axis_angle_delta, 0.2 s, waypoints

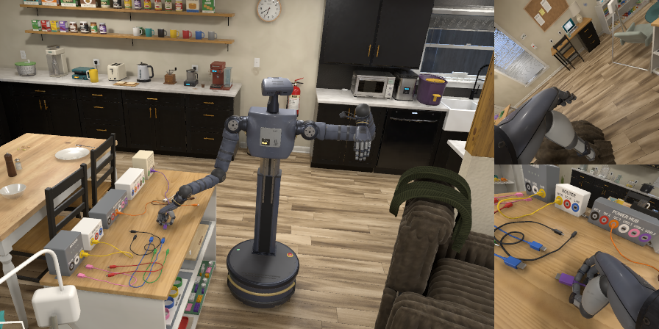R 540 -526 3, 36 5 -93, 14 -99 0, 0, tips 17 36 106, 19 54 108, 7 43 69, -10 41 61, -22 41 55. L 410 452 472, 0 0 -100, -100 0 0, 96, tips 15 12 123, 21 -106 124, 4 -106 125, -13 -107 122, -28 -104 102. Base. Camera 2229 90 1198, -90 -10 -42, -12 99 4

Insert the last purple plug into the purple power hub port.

right position: 0.0 0.0 1.4; rotation: 0.10 0.01 -1.00 0.8; gripper: 0.0; thumb: 0.0 0.2 -0.1; index: 0.0 -0.2 -0.1; middle: 0.0 0.1 -0.1; ring: 0.0 0.0 0.0; little: 0.0 0.0 0.0
left position: -0.1 0.0 0.0
base: 0.0 0.0 0.0
